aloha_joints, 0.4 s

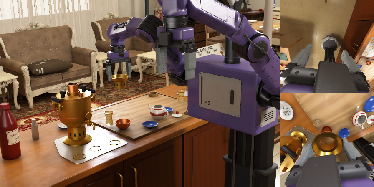R joints 137 -9 -95 121 70 -92 28, 177 -549 1194, -1 0 -100, -94 33 1, 89. L joints 140 -3 19 25 55 -155 78, 561 170 1409, 0 0 -100, 0 -100 0, 94. Torso joints 827. Base. Camera 1360 911 1684, -64 -71 -29, -74 68 -3
[2.450, -0.046, 0.340, 0.444, 0.955, -2.709, 1.361, 1.00, 2.393, -0.159, -1.660, 2.118, 1.220, -1.598, 0.486, 0.95, 0.827, 0.000, 0.000, 0.000]

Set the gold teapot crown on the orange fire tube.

[2.447, -0.046, 0.342, 0.436, 0.964, -2.722, 1.372, 1.00, 2.426, -0.165, -1.504, 1.791, 1.289, -1.800, 0.750, 0.90, 0.826, 0.000, 0.000, 0.000]
